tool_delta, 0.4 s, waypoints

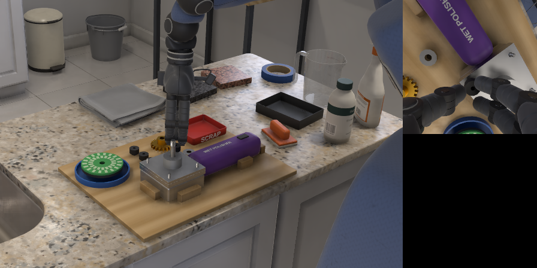R -28 757 1410, -2 99 -14, 2 -14 -99, 9, tips 0 -16 176, 15 15 178, -15 15 178. Base. Camera 1784, 2 47 88, 100 -4 0

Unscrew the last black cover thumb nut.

R503501501500500592501t500500500i500500500m500500500 B500500500
